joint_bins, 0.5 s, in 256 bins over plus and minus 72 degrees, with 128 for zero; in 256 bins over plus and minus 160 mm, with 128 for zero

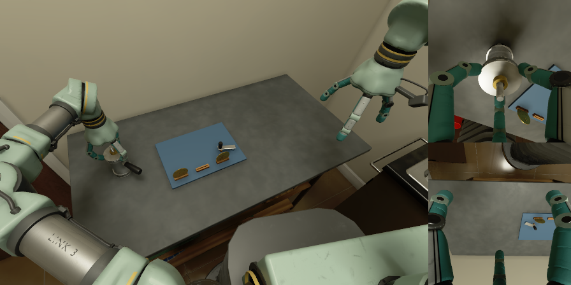R joints 116 43 -78 112 -113 139 126, 383 -199 334, -1 0 -100, 22 98 0, 142, tips 0 -82 147, 71 41 147, -71 41 147. L joints 104 59 -111 80 -112 99 -22, 522 456 112, 1 0 -100, 98 -18 1, 59, tips 0 39 145, 32 -19 145, -32 -19 145. Torso joints 392. Base. Camera 63 215 697, 61 -13 -78, -17 -99 4

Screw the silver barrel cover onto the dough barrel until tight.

128 128 128 128 128 128 128 255 128 128 128 128 128 128 128 128 128 130 127 122 127 133 123 29 80 128 128 128 127 129 128 128 128 128 128 128 128 128
